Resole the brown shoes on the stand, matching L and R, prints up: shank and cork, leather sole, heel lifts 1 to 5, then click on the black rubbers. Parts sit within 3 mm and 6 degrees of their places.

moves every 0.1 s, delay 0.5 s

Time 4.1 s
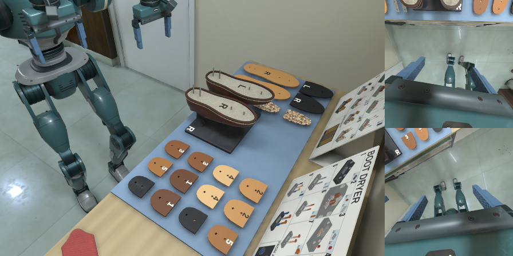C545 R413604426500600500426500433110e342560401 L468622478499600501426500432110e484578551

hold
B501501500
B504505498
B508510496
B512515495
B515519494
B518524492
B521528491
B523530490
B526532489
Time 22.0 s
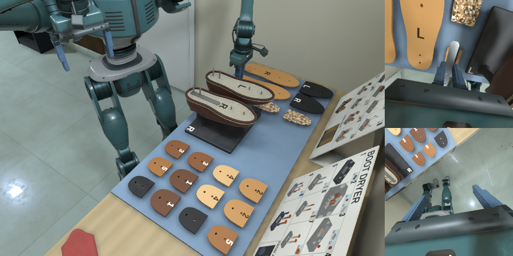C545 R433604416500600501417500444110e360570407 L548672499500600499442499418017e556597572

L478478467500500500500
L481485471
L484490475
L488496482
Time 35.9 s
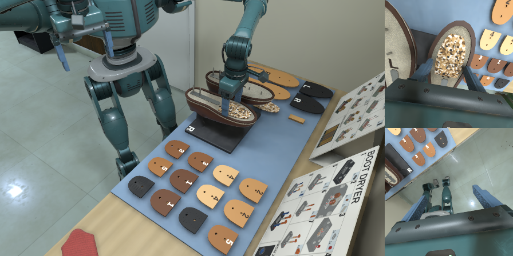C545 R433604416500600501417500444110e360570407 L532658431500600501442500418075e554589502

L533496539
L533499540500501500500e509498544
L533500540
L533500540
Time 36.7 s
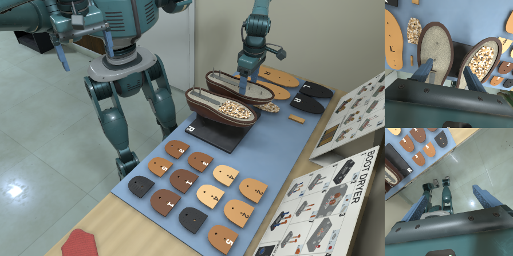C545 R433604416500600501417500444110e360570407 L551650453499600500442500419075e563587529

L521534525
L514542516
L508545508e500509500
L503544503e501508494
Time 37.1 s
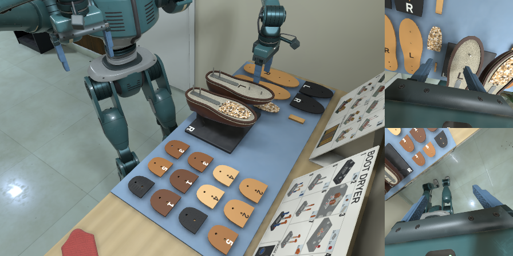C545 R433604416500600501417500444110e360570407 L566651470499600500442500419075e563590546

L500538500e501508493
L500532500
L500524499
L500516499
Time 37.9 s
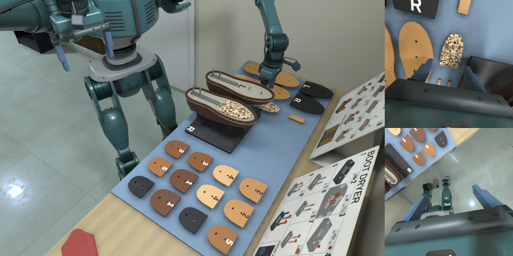C545 R433604416500600501417500444110e360570407 L574683480499600501442500419075e563599547

hold
hold
hold
hold
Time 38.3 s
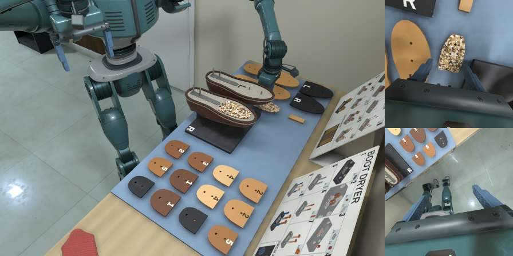C545 R433604416500600501417500444110e360570407 L574687480500600500442500419075e563600547

L499506498
L498512497
L497514497
L498512498499500499500
L499510500
L500507500500500500500
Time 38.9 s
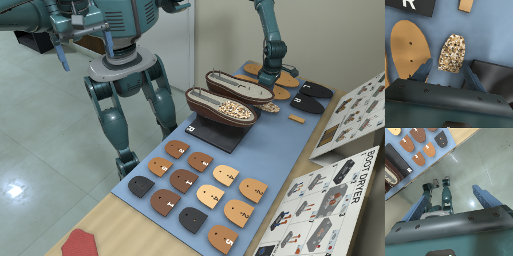C545 R433604416500600501417500444110e360570407 L574687480500600500442500419075e563600546

hold
L500501500
hold
hold
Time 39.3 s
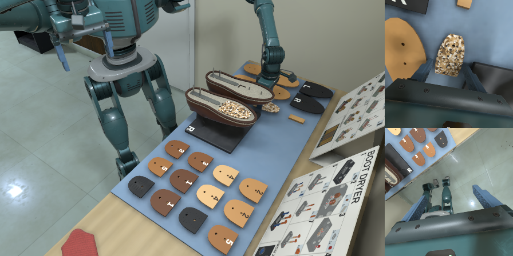C545 R433604416500600501417500444110e360570407 L573693479500600500442500419075e563602544

L500500500500500500486
hold
hold
hold
L501495501
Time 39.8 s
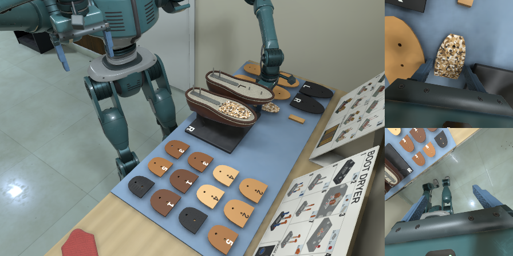C545 R433604416500600501417500444110e360570407 L573694479500600500442500419075e563602544

L502484502
L502471503
L501460503
L500453501
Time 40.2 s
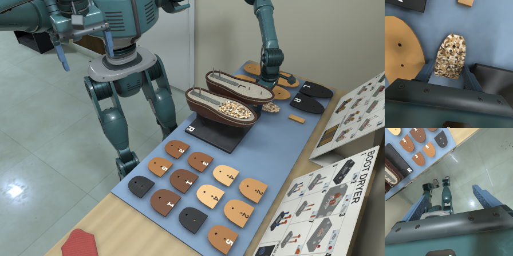C545 R433604416500600501417500444110e360570407 L573694479500600500442500419065e563602544

Re501500500 L500448500e498483511
L497448498
L491451493
L484459485
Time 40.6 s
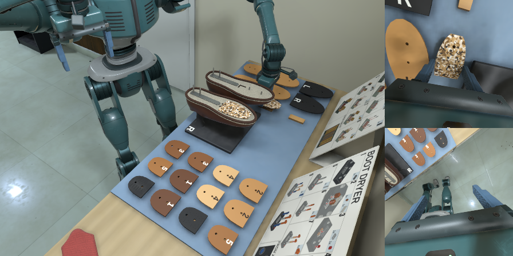C545 R433604416500600501417500444110e360570407 L574685480500600500442500419065e563599549

L476470476
L470483470
L469493468
L471500471e501492470
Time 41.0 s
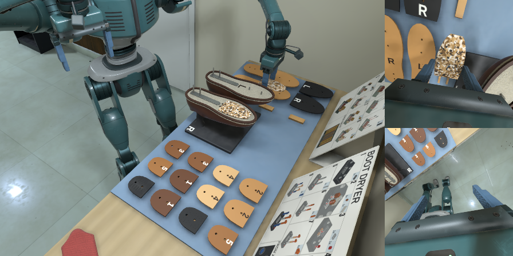C545 R433604416500600501417500444110e360570407 L573663479500600500442500419065e562593552

L476502476e500493474
L481502481e500498481
L488503488
L494504494
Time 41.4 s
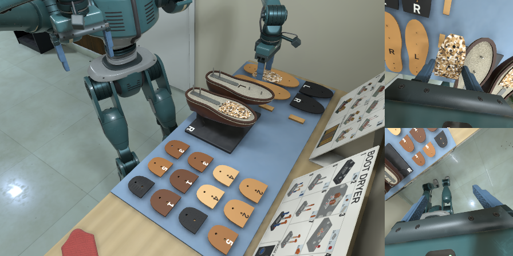C545 R433604416500600501417500444110e360570407 L562652468500600500442500419065e563589541

L498504497
hold
L500501500
hold
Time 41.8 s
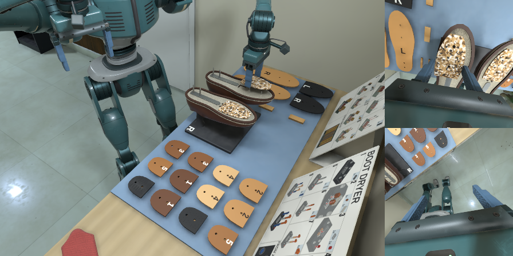C545 R433604416500600501417500444110e360570407 L552652459500600500442500419065e563588532

hold
hold
hold
L500504500
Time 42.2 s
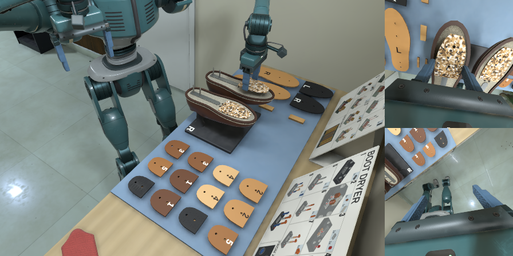C545 R433604416500600501417500444110e360570407 L551654458500600500442500419065e563588532

L500508500
L500509500
L500508500
L500505500
L500503500
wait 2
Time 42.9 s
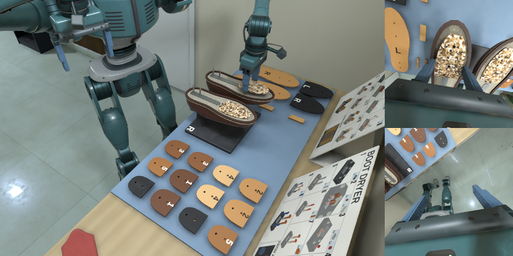C545 R433604416500600501417500444110e360570407 L551656458500600500442500419065e563589531

hold
hold
hold
L500500500500500500524
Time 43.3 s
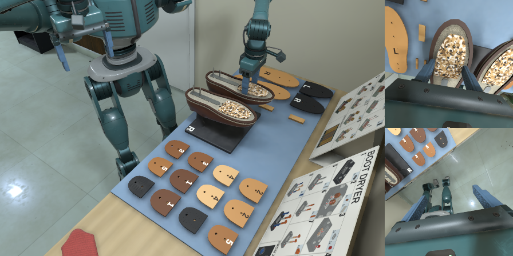C545 R433604416500600501417500444110e360570407 L551658458500600500442500419065e563590531

hold
hold
hold
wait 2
L501495501
